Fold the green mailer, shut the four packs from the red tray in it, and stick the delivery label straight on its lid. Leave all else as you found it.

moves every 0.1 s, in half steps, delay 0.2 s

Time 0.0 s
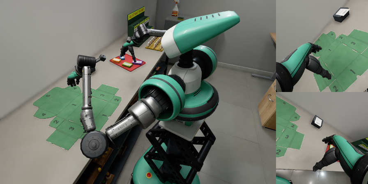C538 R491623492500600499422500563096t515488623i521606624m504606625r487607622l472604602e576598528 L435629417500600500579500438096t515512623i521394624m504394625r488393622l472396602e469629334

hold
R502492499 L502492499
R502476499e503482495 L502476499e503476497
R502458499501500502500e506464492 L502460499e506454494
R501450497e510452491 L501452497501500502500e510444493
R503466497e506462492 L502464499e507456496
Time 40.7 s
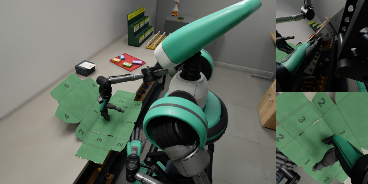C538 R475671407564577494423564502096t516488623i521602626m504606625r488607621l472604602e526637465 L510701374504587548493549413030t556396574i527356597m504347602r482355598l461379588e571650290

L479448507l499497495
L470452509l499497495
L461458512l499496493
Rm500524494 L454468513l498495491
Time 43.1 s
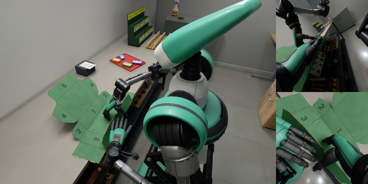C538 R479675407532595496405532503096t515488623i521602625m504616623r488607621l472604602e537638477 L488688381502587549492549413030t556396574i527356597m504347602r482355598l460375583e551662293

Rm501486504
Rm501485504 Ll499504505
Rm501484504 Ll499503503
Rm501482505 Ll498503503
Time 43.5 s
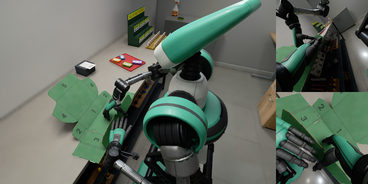C538 R478675407532595496405532503096t515488623i521602625m504615623r488607621l472604602e537638477 L488688381502587549492549413030t556396574i527356597m504347602r482355598l460377586e551662293

Rm501481505 Ll498503503
Rm501480505
Rm501479504
Rm501480503 Ll497501500
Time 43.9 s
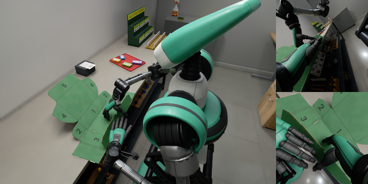C538 R478675407532595496405532503096t515488623i521602625m504611625r488607621l472604602e537638477 L488688381503587549492549413030t556396574i527356597m504347602r482355598l461380588e551662293

hold
Ll497501499
Rm500495502 Ll497500498
Rm500499502 Ll497500498
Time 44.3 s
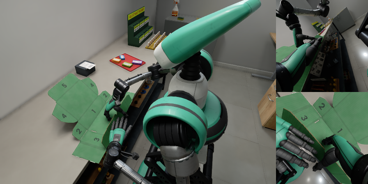C538 R479676407533594496406534503096t515488623i521602625m505596626r488607621l472604602e537638476 L488688381503587549492549413030t556396574i527356597m504347602r482355598l461380589e551662293

Rm500501502 Ll497499497
Rm499503502 Ll497499496
Rm499505502 Ll497498495
Rm499506502 Ll497498495
Rm499508501 Ll497500497
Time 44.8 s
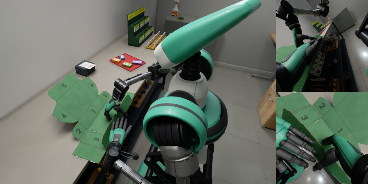C538 R479676407534594496406534503096t516488623i521602625m505597626r488607621l472604602e537638476 L488688381503587549492549413030t556396574i527356597m504347602r482355598l460378587e551662293

Rm500510500 Ll497499497
Rm500511500
Rm500513500
Rm499514499
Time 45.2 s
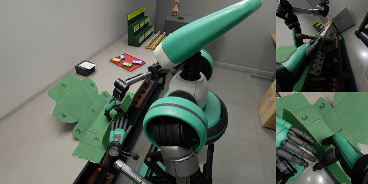C538 R479675407534594496406534503096t516488623i521602625m504598626r488607621l472604602e537638476 L488689381503587549492549413030t556396574i527356597m504347602r482355598l460377582e551662293

Rm499515499 Ll498499500
Rm500517498
Rm500518498 Ll498500501
Rm500519497
Rt502512502 Ll498501501
Rt502513502 Ll498501501
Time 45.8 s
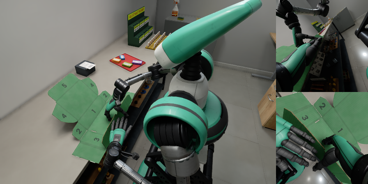C538 R480675407534594496406534503096t516488623i521602625m504600626r488607621l472604602e537638476 L488689381503587549492549413030t556396574i527356597m504347602r482355598l460376582e551662293

Rt502513501 Ll498501502
Rt501511500
hold
Ll498501502
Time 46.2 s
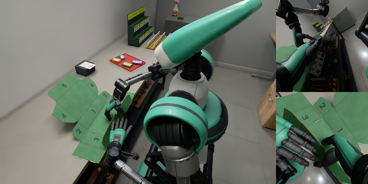C538 R480675407534594496406534503083t518503625i521602625m504600626r488607621l472604602e537638476 L488689381503587549492549413030t556396574i527356597m504347602r482355598l460376583e551662293

Ll498502502
Ll498502503
hold
hold
Ll498503503
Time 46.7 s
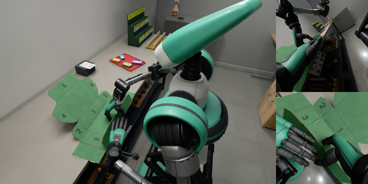C538 R480675407534594496406534503079t518508625i521602625m504600626r488607621l472604602e537638476 L488688381503587549492549413030t556396574i527356597m504347602r482355598l460376584e551662293

Ll498504504
Ll498503503
L499500499l498502502
L503492494497502497500
L513488490
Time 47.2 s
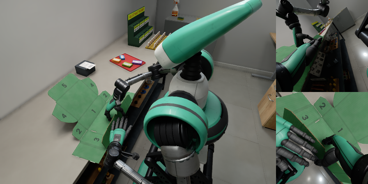C538 R480675407534594496406534503079t518508625i521602625m504600626r488607621l472604602e537638476 L488688381503587549492549413030t556396574i527356597m504347602r482355598l460378586e551662293

L529490487
L540498484l498500499
L544508486l499500499
L542520474
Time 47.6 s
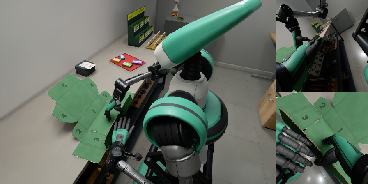C538 R480675407534594496406534503079t518508625i521603625m504600626r488607621l472604602e537638476 L494686378503588548491548413030t556396574i527356597m504347602r482355598l459379587e556658290

L534532449l501499499e556462486
Rt500500499 L523532440
L509520463l501499499
Rt500499499
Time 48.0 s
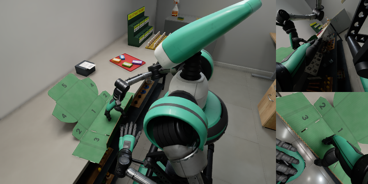C538 R480675407534594496406534503080t518507625i521603625m504601626r488607621l472604602e537638476 L502691369503588548492548413030t556396574i527356597m504347602r482355598l459378586e567651287

Rt499499500 L496502501
Rt499502501
hold
hold
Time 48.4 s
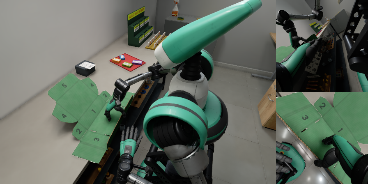C538 R480675407534594496406534503081t518506624i521603625m504601626r488607621l472604602e537638476 L502692368504588548492548413030t556396574i527356597m504347602r482355598l460377585e567650287

L494500500
hold
hold
hold
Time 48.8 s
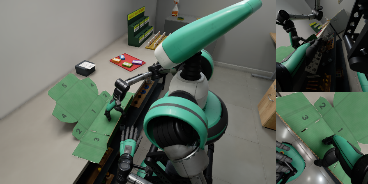C538 R480675407534594496406534503081t518506625i521603625m504601626r488607621l472604602e537638476 L502692367504588548492548413030t556396574i527356597m504347602r482355598l460377585e567650287

Lt502501500i500500499
Lt517516510i499507508m500506506r501501502l501500500
Lt522544528i497519518m500519515r502510509l502502503
Lt503573543i496528521m500535520r503521517l505508509
Lt462590542i496528518m499531515r504529519l509514514
Lt442576523m499524509r503521512l510515513
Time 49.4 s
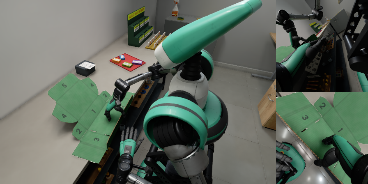C538 R480675407534594496406534503081t518506625i521603625m504601626r488607621l472604602e537638476 L502692367504588548492548413043t576422591i525369610m504359613r484361604l461378587e567651287

Lt456542507i499510504m500515503r502515507l507511509
Lt479522497r501510503l503506504
Lt491509498
Lt493505498
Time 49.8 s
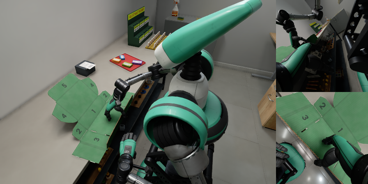C538 R480675407534594496406534503081t518506625i521603625m504601626r488607621l472604602e537638476 L502692367504588548492548413096t523506625i521393624m504391625r487388620l471395601e567651287

hold
L492498497t498493501i500510501m500505500r500506501l501503502
L482490490497502500500t499488502i500516502m500511500r500512501l501507504
L474484484496502501500t500485501i500516501m500513500r500513500l501508504
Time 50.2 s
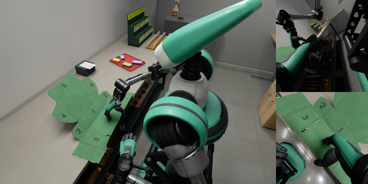C538 R480675407534594496406534503081t518506625i521604625m504601626r488607621l472604602e537638476 L502692367504588548492548413096t515512623i521394624m504394625r487393621l472396602e567651286

L469480482494502500500i500513500m500512500r500511500l500508504
L471480481494502500500t500494500i500512500m500512500r500511500l500509504
L471480481494502500500i500511500m500512500r500512500l500508503
L471482481494502500500t500499498i500505500m500512500r500512500l500510502
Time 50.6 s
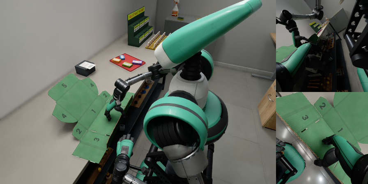C538 R480675407534594496406534503081t518506625i521604625m504601626r488607621l472604602e537638476 L497688364504589545490546411070t515496627i521414625m504409625r487408622l472405607e562651284

L471482481494502500500t500493499i500503500m500505500r500505500l500511500
L471480481494502500500t500488500m500505500r500504500l500503500
L471480481494504500500t500497500i500502500m500501500l500503499
L469480482494504500500t501489499i499507499m500505499
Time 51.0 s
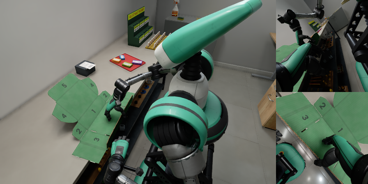C538 R480675407534594496406534503081t518506625i521604625m504601626r488607621l472604602e537638476 L492684359504591542489542410056t515492624i521422625m504420625r488420622l472419610e556652281

L471482481494502500500t500497500i499500500m500501500r500501500l500503500
L471482481494502500500t500492500i500503500m500502500
L472482482494502500500t499500501i500497501m500499501
L469482482496502501500
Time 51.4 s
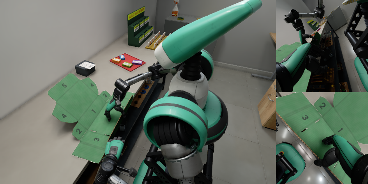C538 R480675407534594496406534503081t518506625i521604625m504601626r488607621l472604602e537638476 L486680355505592538487538409043t515483624i520426625m504424625r488422622l472420609e550652279

L469484479496502501500t500502500
L471486478496502498500
L471490475496502498500
L472494474
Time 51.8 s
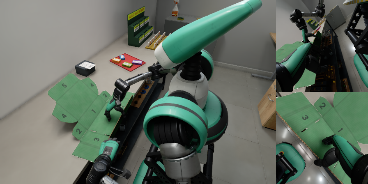C538 R480675407534594496406534503081t518506625i521604625m504601626r488607621l472604602e537638476 L481676351505593535485536408044t515483625i521424626m504423626r488422622l472421609e544651277

L471498472499500501500
L475500477
L485500487
hold
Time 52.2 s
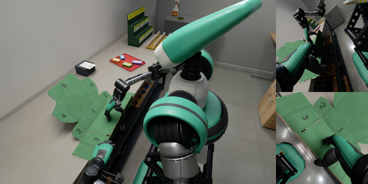C538 R480675407534594496406534503081t518507625i521604625m504601626r488607621l472604602e537638476 L476675345505594534484534407045t515483624i521424626m504423626r488422622l472421609e541651275

hold
hold
Lr499509500l500512500
Lr499513498l499512500
Lr499513497l499512500
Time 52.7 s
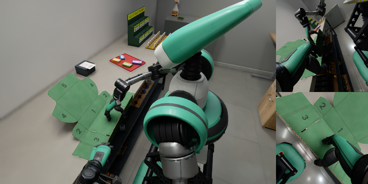C538 R480675407534594496406534503081t518506625i521604625m504601626r488607621l472604602e537638476 L475674344505594534484534407045t515483624i521424626m504423626r488423622l472421609e540651275

Lr500512496l501512498
Lr501512495l502511498
Lr502512495l503511497
Lr502511494l504510496
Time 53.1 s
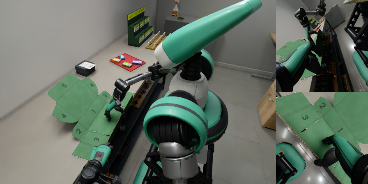C538 R480675407534594496406534503081t518506625i521604625m504601626r488607621l472604602e537638476 L475674344505594534484534407045t515483624i521424626m504423626r486439618l472438609e540651275

Lr502511494l504510496
Lr501510493l504509495
Lr501510493l503509495
Lr501509492l503509494
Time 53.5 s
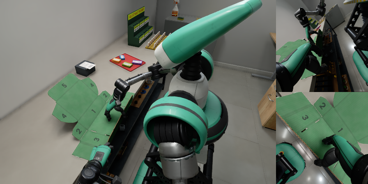C538 R480675407534594496406534503081t518506625i521604625m504601626r488607621l472604602e537638476 L475674344505594534484534407045t515483624i521424626m504423626r489454611l477451604e540651275

Lr501508492l504508494
L498502504r501508491l504508493
L501502521r501507491l504507493
L503500538r501507491l504507492
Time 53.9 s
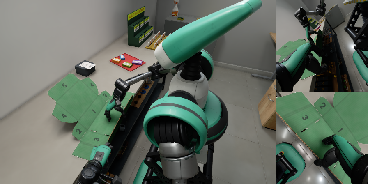C538 R480675407534594496406534503081t518506625i521604625m504601626r488607621l472604602e537638476 L475674344505594534484534407045t515483624i521424626m504423626r490465601l480462597e540651275

L504500548r501506490l504506492
L499500548r501505490l504504493
L468500544500502500500r501504491l504502494
L437500541500506500500r500502493l503501495
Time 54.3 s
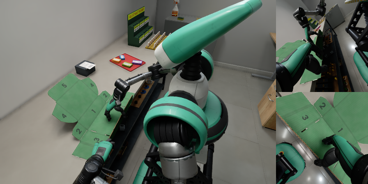C538 R480675407534594496406534503081t518507625i521604625m504601626r488607621l472604602e537638476 L476675351505594534484534407045t515483624i521424626m504423626r492474589l481471588e538652277

L427502545500506500500r500501494l503500496
Rt500500499 L438502551500506500500r499500495l503500496
L457500560500506500500r499499496l503500496
Rt500499500 L476498567500506500500r499499496l502500496
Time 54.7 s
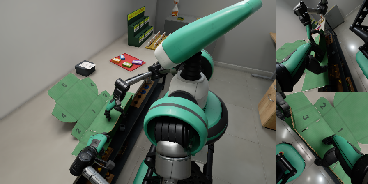C538 R479675407534594496406534503080t518508625i521604625m504602625r488607621l472604602e537638476 L465675361506594533481534408045t515483624i521424626m505423626r492476580l482473581e520654280

L491500566500506500500r500499496l502499496
L504500560500506500500r500499496l502499496
L518500551r500498497l502499496
Rt500501501 L530500546500502500500r499498497l502499496
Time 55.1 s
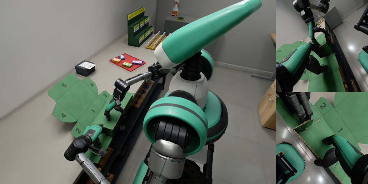C538 R480675407534594496406534503081t518507625i521604625m504602625r488607621l472604602e537638476 L462674373508594533476534409045t515483624i521424626m504424626r492475575l482473576e511656287

Rt500502501 L541500538r499498497l502499496
Rt500503501 L546500528r499498497l502499496
Rt500502501 L532502516r499498497l502499496
Rt500501500 L507502504501500499500r499498497l502499496
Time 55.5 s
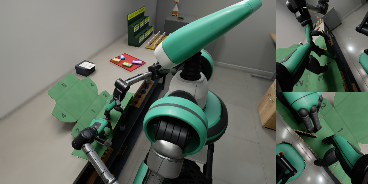C538 R480675407534594496406534503083t518506625i521604625m504602625r488607621l472604602e537638476 L469674382508594532475533409045t515483624i520425626m504423626r492473570l482472572e512658289

L472502491r499498497l501499496
L447502479r499498497l501499496
L440502460500498500500r499498497l501499496
L449502443500496500500r499497498l501499497
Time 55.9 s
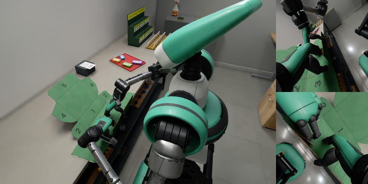C538 R480675407534594496406534503083t519506625i521604625m504603625r488607621l472604602e537638476 L469674382509594533475534409045t515483624i520424626m504423626r491470566l482471567e511658289

L449498435500488500500r500497498l501498497
L440496433500482500500r500497498l501498497
L423498433499482499500r499497498l501498497
Rt500503499 L408500432499486499500r499497498l501498497
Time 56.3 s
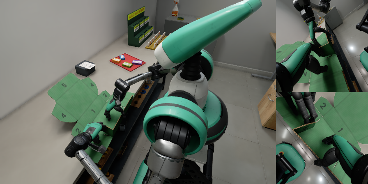C538 R480675407534594496406534503083t519506625i521604625m504603625r488607621l472604602e537638476 L458674370506594534480534408045t515483624i521424626m504423626r491467563l481469563e511655285

L405502441r499497498l500498497
Rt499502498 L415502454r499498498l500498497
Rt499500499 L447502476l500498497
Rt499499500 L479502492499500501500r500499499l500498497
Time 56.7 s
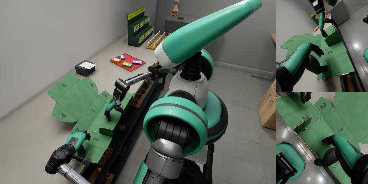C538 R480675407534594496406534503081t519507624i521604625m504603625r488607621l472604602e537638476 L440674357504594534488535407045t515483624i521424626m504423626r490463560l480467560e504652285

Ll500498497
Ll500498498
L491502503l500498498
L466506510
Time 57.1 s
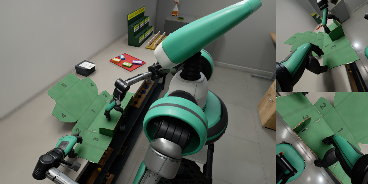C538 R480675407534594496406534503082t519506624i521604625m504602625r488607621l472604602e537638476 L436673355504594534488534407045t515483624i521424626m504423626r490462558l479464556e502651286

L437508521l500499499
L416510527
L406510531
L403510531499500501500
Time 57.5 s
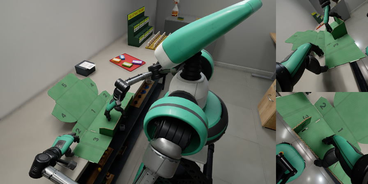C538 R480675407534594496406534503083t519506624i521604625m504603625r488607621l472604602e537638476 L428674358504594534488534407045t515483624i521424626m504423626r490462558l479463555e494650293

L411508534
L449506540499500501500
L489504546
L513504548
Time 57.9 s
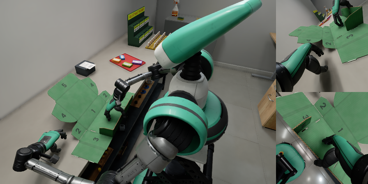C538 R480675407534594496406534503083t518506624i521604625m504602625r488607621l472604602e537638476 L410676364505594534487535407045t515483624i521424626m504423626r490462558l479463555e480644306

L521502543
L549504520500496500500
L578502495501494499500
L591498488501492499500
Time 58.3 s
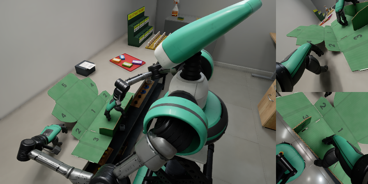C538 R480675407534594496406534503083t518506624i521604625m504602625r488607621l472604602e537638476 L414676373504594534487534407045t515483624i521424626m504423626r490462558l479463555e484648306

L589498498501494499500
L579492519500494500500
L568482534499492499500
L554482548500492497500
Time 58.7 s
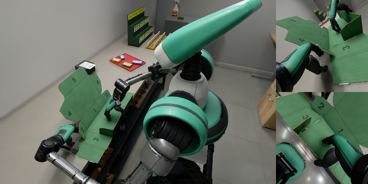C538 R480675407534594496406534503083t518506624i521604625m503602625r488607621l472604602e537638476 L432675372501594534493534406045t515483624i520424626m504423626r490462558l479463555e498654294

L540490556501492499500
L524502560
L510510554500496500500
L499508534
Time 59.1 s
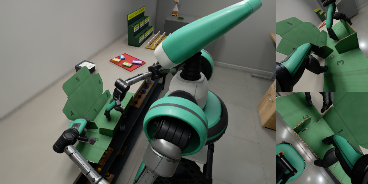C538 R480675407534594496406534503083t518506624i521604625m503602625r488607621l472604602e537638476 L442672382500594534499534406044t515483624i521424626m504425625r490462558l479463555e502657295

L495504510
L495496477500502500500
L494492450500506500500
L498496431500512500500
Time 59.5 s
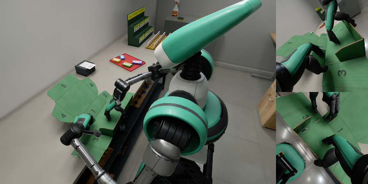C538 R480675407534594496406534503083t518506624i521604625m504602625r488607621l472604602e537638476 L443673387499594534500534406045t515483624i521424626m504423626r490462558l479463555e502657296

L503506422499516499500
L511510410
L517510401496500498500e549486448
L520506404494492500500e559488449
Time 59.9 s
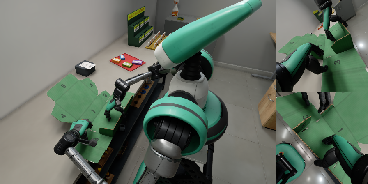C538 R480675407534594496406534503083t518506624i521604625m504602625r488607621l472604602e537638476 L444672372502594534492534406045t515483624i521424626m504423626r490462558l479463555e506654287

L518504420494486500500
L508504454496490498500
L500502483
hold
